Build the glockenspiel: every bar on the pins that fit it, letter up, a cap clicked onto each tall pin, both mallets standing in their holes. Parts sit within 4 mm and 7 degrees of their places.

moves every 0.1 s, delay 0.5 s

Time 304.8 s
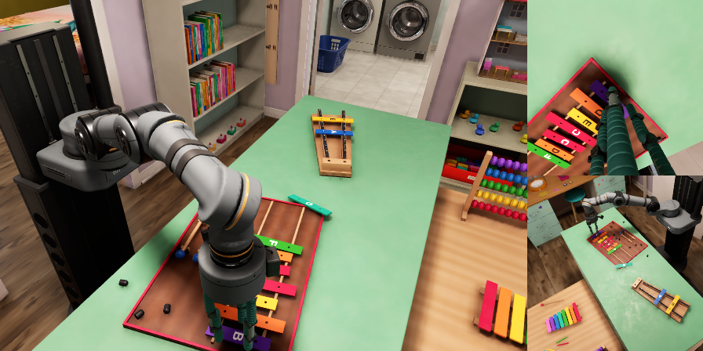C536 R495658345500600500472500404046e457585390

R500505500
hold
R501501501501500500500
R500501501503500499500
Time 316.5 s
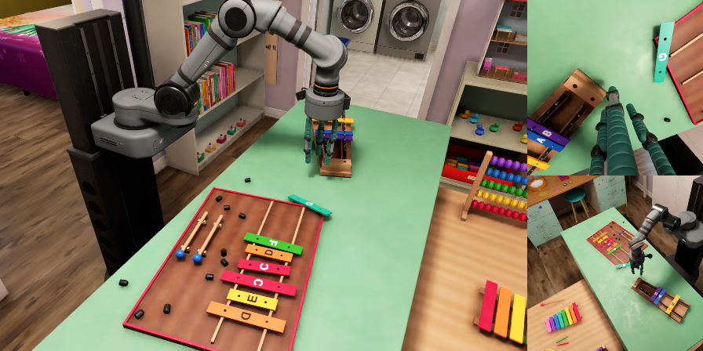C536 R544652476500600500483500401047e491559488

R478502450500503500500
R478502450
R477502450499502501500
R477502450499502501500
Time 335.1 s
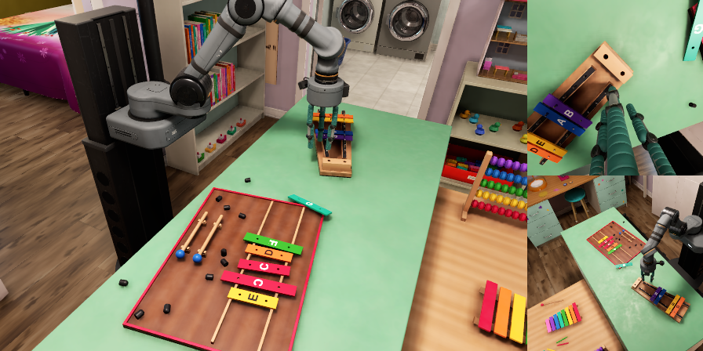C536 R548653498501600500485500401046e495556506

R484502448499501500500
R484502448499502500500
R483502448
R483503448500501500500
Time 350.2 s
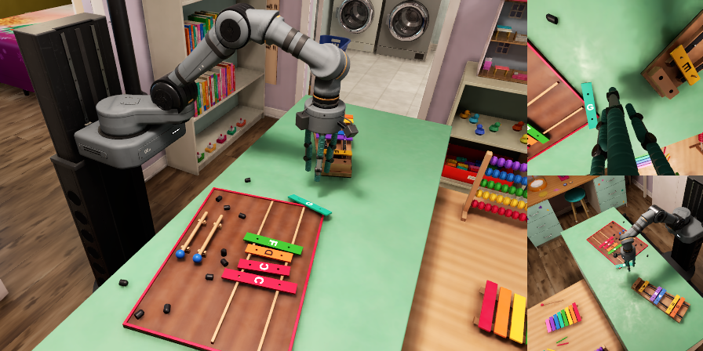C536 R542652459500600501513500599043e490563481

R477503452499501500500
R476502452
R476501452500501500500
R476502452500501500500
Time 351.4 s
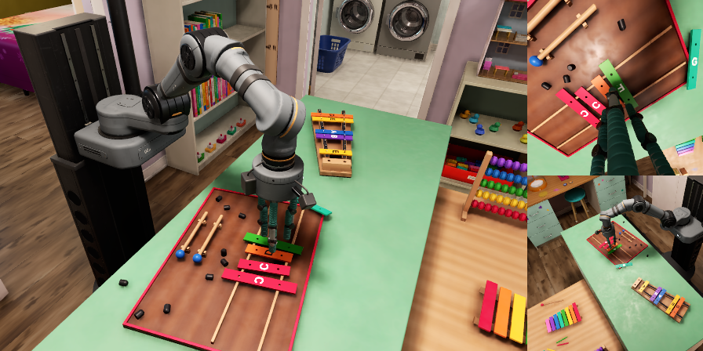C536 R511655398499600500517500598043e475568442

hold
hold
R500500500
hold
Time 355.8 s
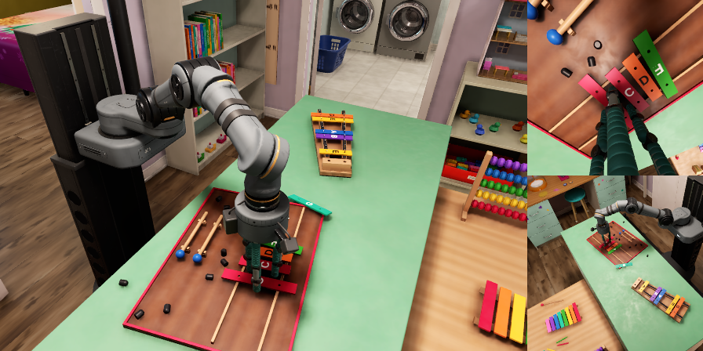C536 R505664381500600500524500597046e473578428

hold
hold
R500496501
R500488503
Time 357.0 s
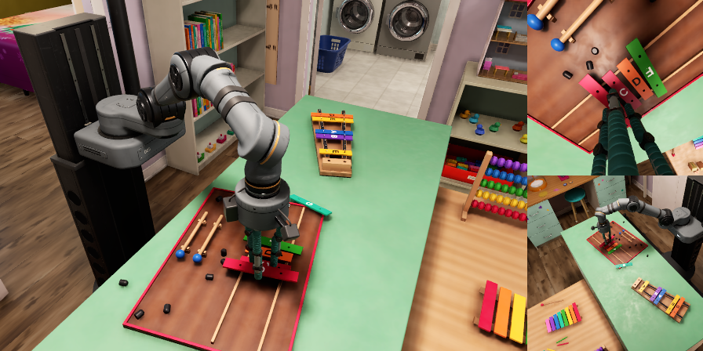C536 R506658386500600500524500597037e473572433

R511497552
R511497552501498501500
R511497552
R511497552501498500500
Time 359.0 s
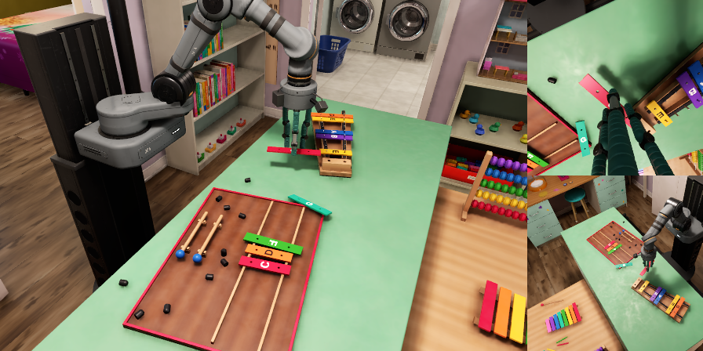C536 R529651492500600499511501599037e477553504

B500502500
B500509500
B500519500
B500530500
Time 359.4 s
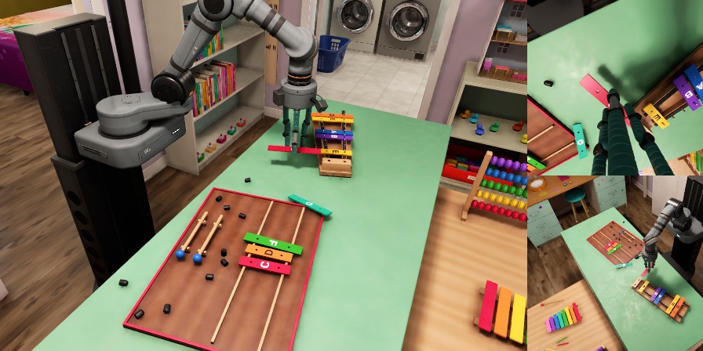C536 R529652494500600500511500599037e477553505

R501501502 B500540500
B500549500
B500556501
B500562501
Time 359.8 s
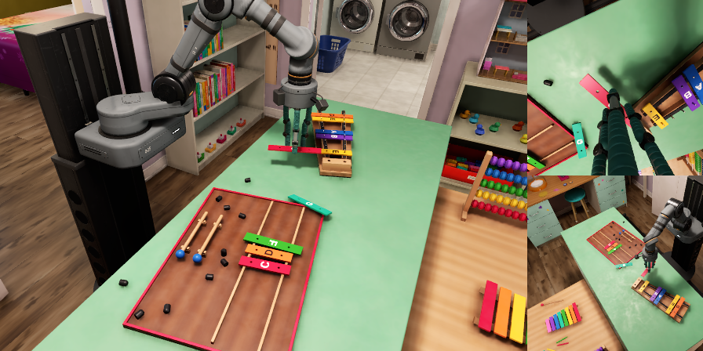C536 R530651495500600500511500599037e478553506

B500565500
B500567500
B500568500
B500567501
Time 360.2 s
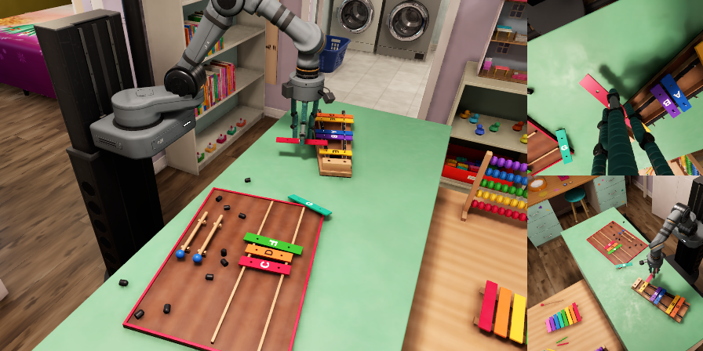C536 R537652509500600500511500599037e486553520

B500564501
B500559500
B501553500
B501545500
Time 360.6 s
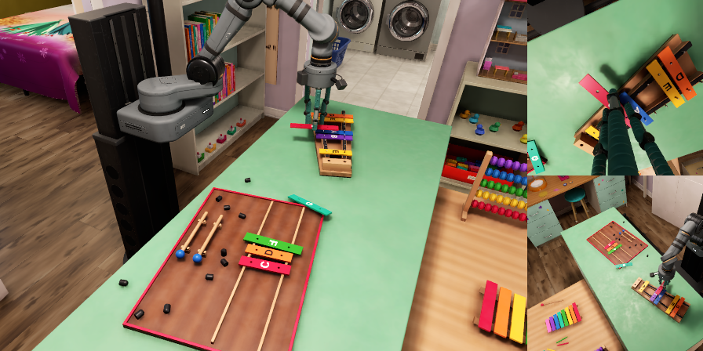C536 R550652534500600500511500599037e498553545

B500537500
B499527500
B500516500
hold
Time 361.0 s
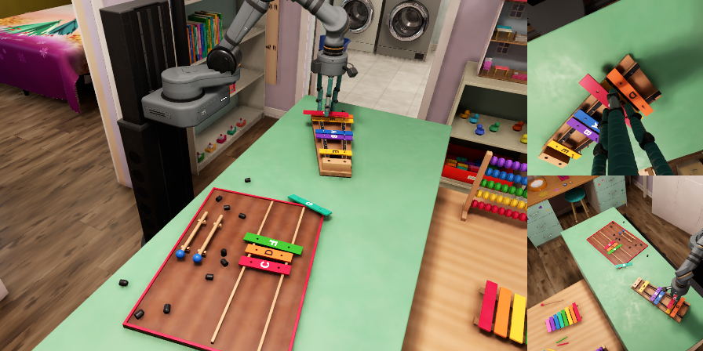C536 R563652559500600499510501599037e511553570

hold
hold
hold
hold
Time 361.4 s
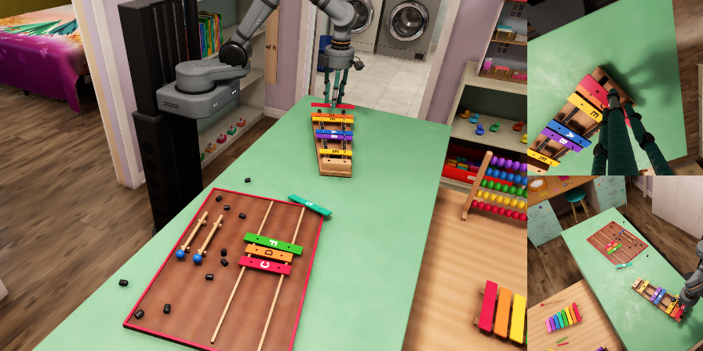C536 R571652574500600499510501599037e519553585

hold
hold
R499499498
R498499497
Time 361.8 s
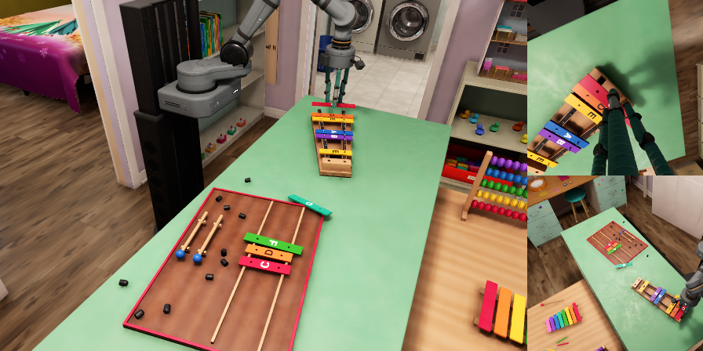C536 R571652575500600500510500599037e519553586

hold
hold
R500500499
hold
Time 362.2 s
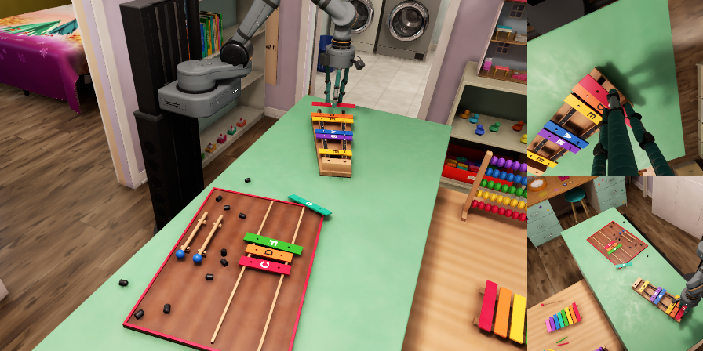C536 R571652575500600500510500599037e519553586

hold
hold
hold
R500501500
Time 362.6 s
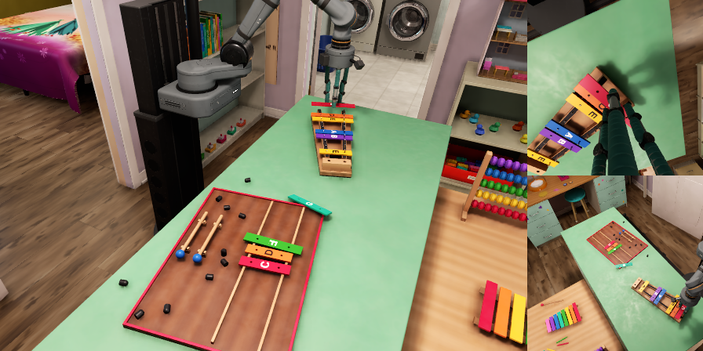C536 R571651574500600500510500599037e519553585

R500504500
R499505500
R499505500
R499505500
R499506500
R500506500
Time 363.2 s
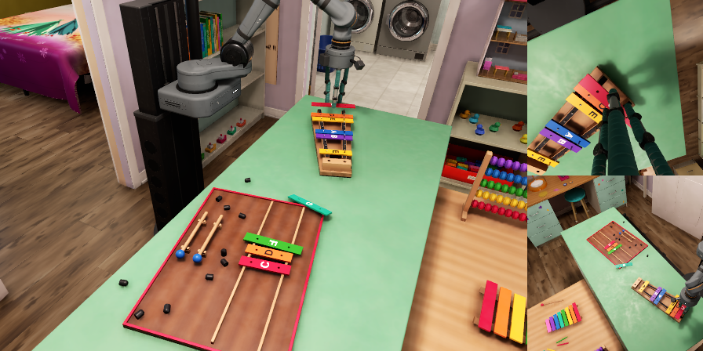C536 R571652574500600500510500599037e519553585

R500506500
R500506500
R500506500
R500505500
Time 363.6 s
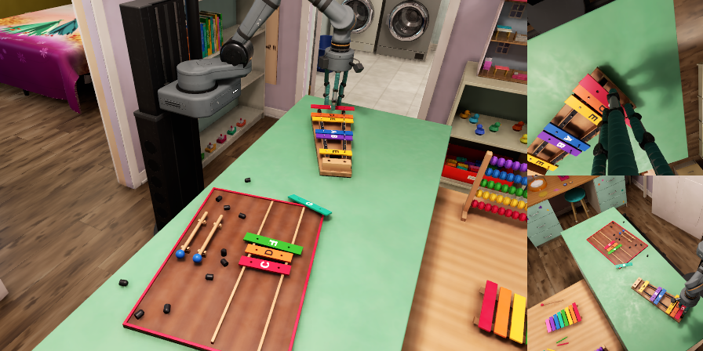C536 R570654574500600500511500599037e520553585

R500503500
hold
hold
R500501500501500500510
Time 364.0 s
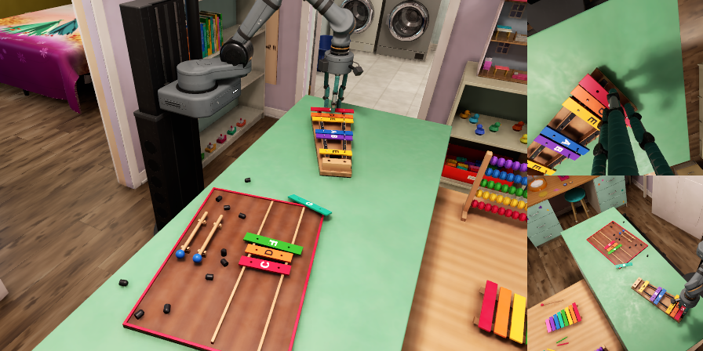C536 R571657574500600500510500599037e521554585

R500501500501500500509
hold
hold
R500498499
R500489497
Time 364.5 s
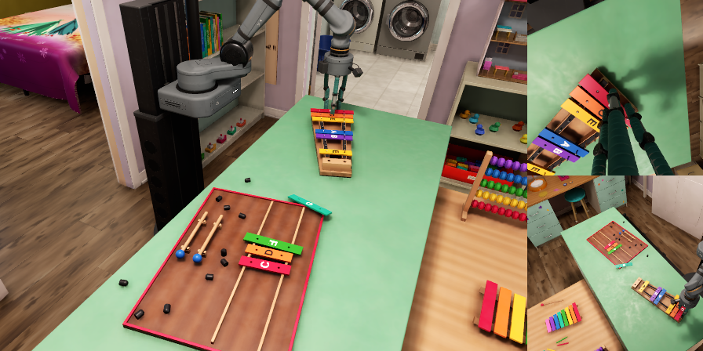C536 R570658574500600499510501599037e521555585

R498483489499502500500
R493484472498504501500
R489489457498507501500
R488496448497508501500
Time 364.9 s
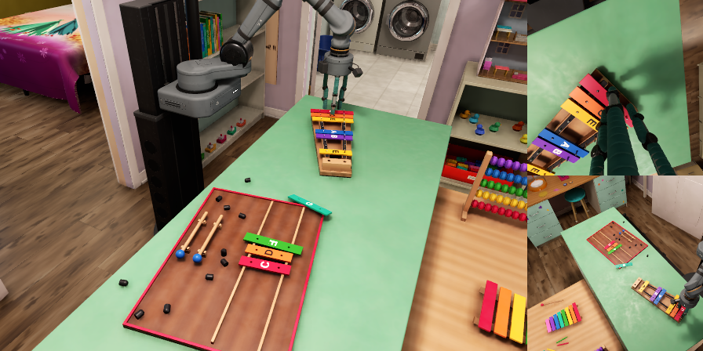C536 R570658574500600500510500599046e521555585

R487500446497508501500
R487501447497508500500
R487501446496509500500
R486501446496509500500
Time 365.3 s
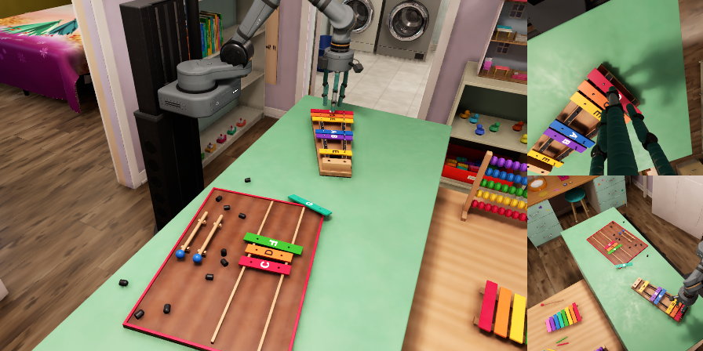C536 R569652569499600498513502599047e519553583

R487501446496509500500
R487501446496508500500
R487501446496508500500
R486501446497508500500
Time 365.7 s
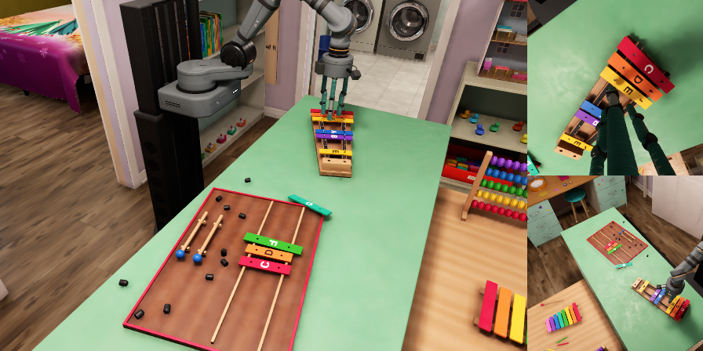C536 R564651546498600495525505597047e517552572

R487500446496509500500
R487501446496509500500
R487502447496508499500
R487503447496508499500
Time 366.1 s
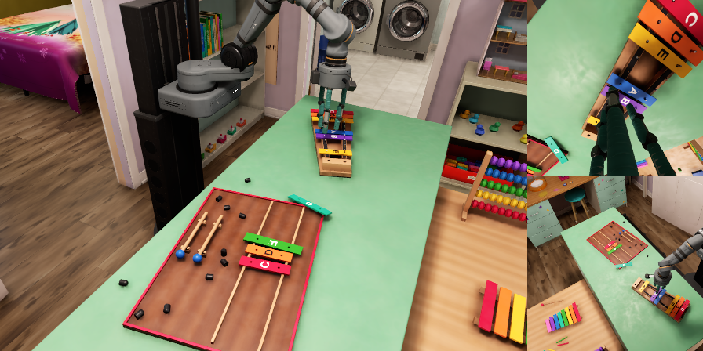C536 R558652523497599490537510592047e517554561

R487503446496508499500
R487504446496508499500
R487505447496508499500
R487506447495508499500
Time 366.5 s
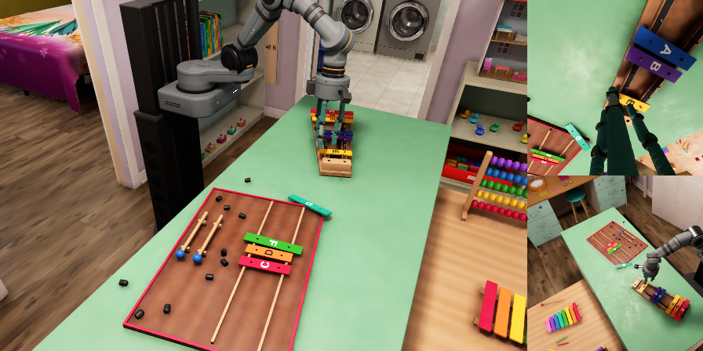C536 R552652500495599486549515586047e516557548

R488507448495508498500
R488507451496508498500
R490507458497506498500
R494509472497504499500
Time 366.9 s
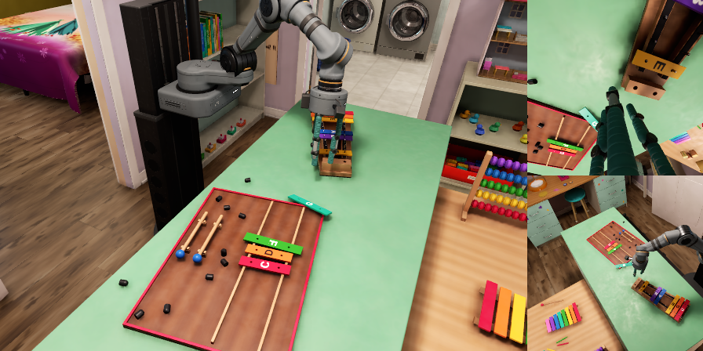C536 R547654477494598482559518579047e516563533

R498509486498503499500
R501505496
R500502499499500500500
R500500500
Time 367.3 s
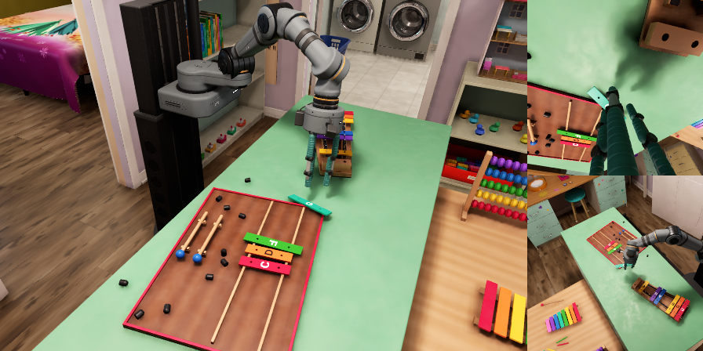C536 R541656455493597477569521570047e514571519

hold
hold
hold
hold
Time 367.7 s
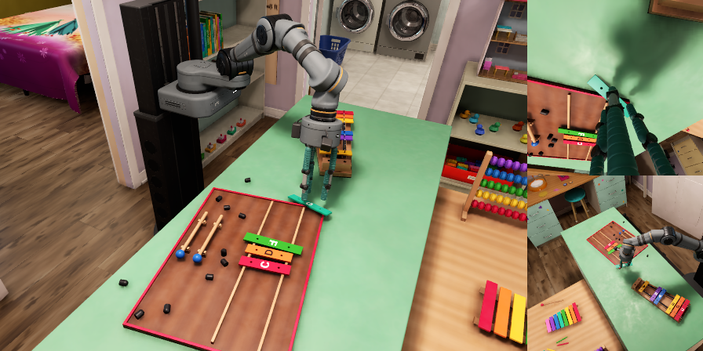C536 R539660446493597476572522566047e514575513

R500501501
R500503501
R500505501
R500505501
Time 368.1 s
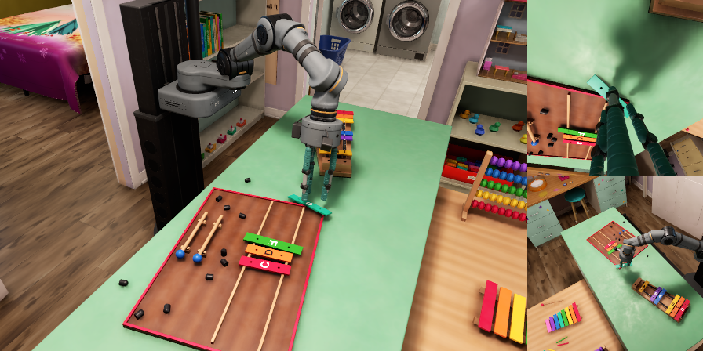C536 R539660446493597475572522566047e514575513

R501505501499499500500
R501506501
R500506500
R500506499
R499505498
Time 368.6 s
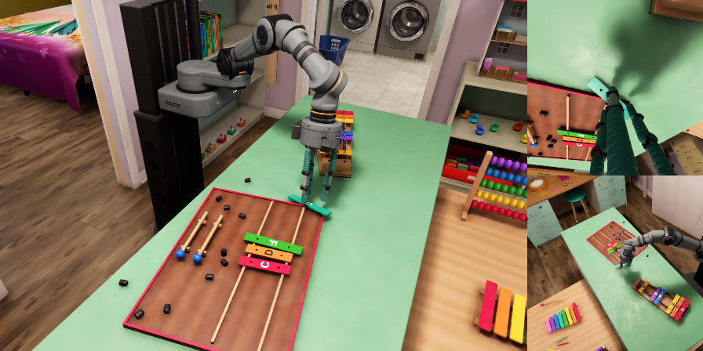C536 R539661447493597475572522566047e514575513

R500505498
R500505499
R500505500
hold
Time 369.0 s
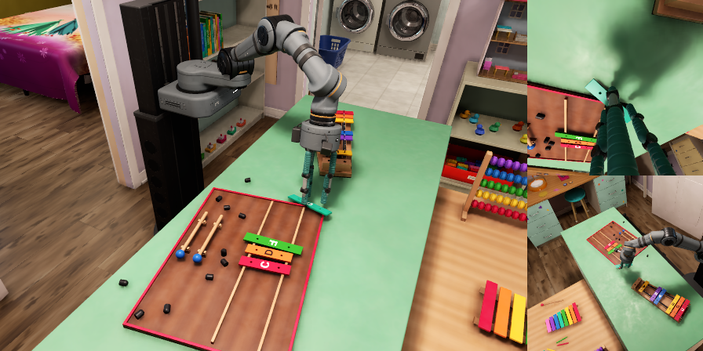C536 R539664447493596474571523566047e515576514

hold
R500500499
hold
hold
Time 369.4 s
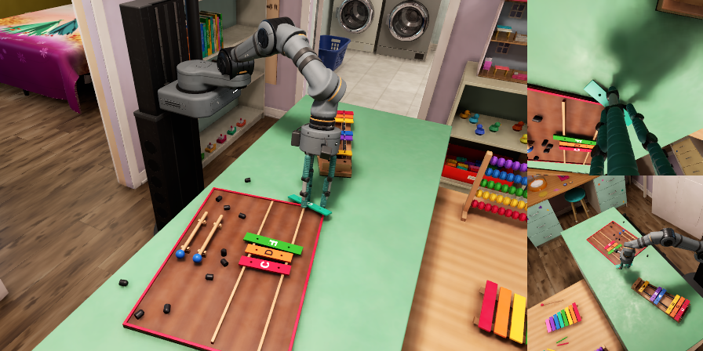C536 R539666446493596474571523566047e515577513

hold
hold
hold
R500500500500500500484
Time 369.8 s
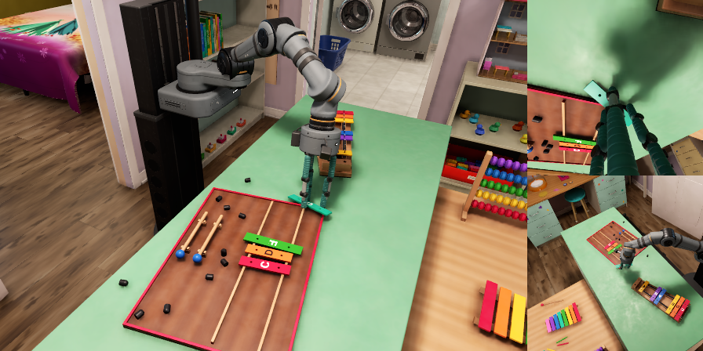C536 R539666446493596474571523566047e515577513

hold
hold
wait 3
R500495501
R500487502500499500500
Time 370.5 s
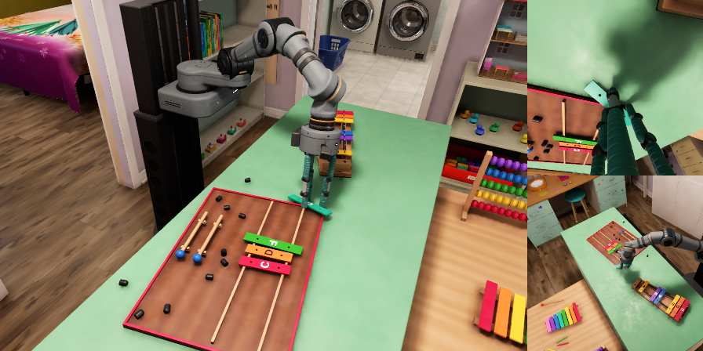C536 R539666446493596474571523566039e515577513

R503480511502496501500
R508478526503491502500
R512480540504488502500
R514484548505486503500
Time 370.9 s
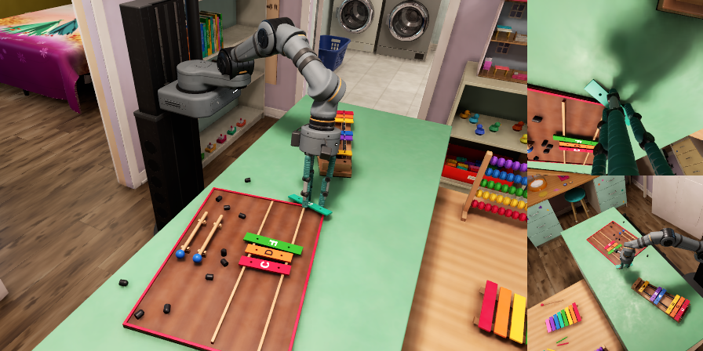C536 R539666446493596474571523566037e515577513

R515489550505485503500
R515492550506485502500
R515494551506485502500
R515495552505485502500
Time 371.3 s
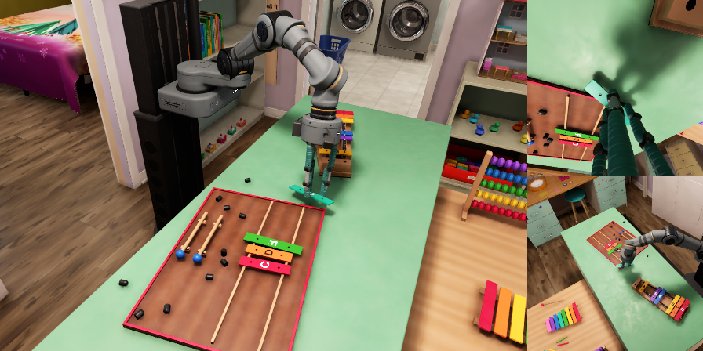C536 R541659451494597476567522571037e514572517

R515497552505485502500
R516499552505485502500
R516500552505485501500
R515500551505485501500
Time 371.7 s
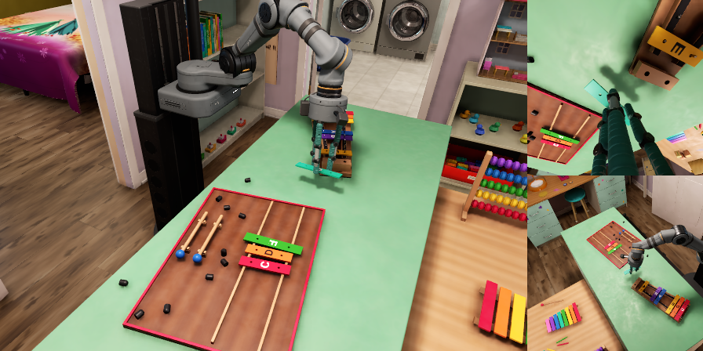C536 R547653472496598481549518585037e515564530

R515499552505485500500
R515498552505485500500
R515498552505485500500
R515498550505485500500
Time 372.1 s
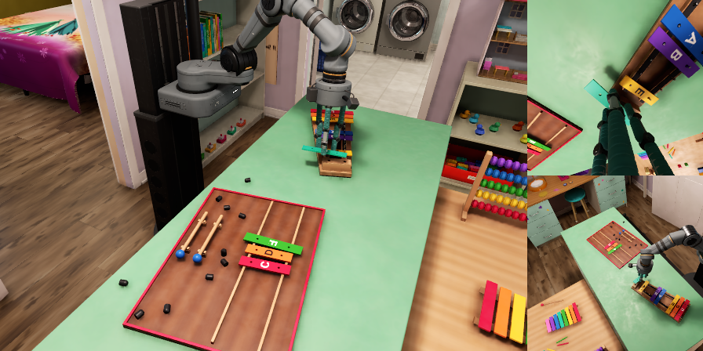C536 R554652495497599487528513595037e517558543

R513500545504487500500
R511502536503490500500
R507503523502481500500
R503502509501463500500
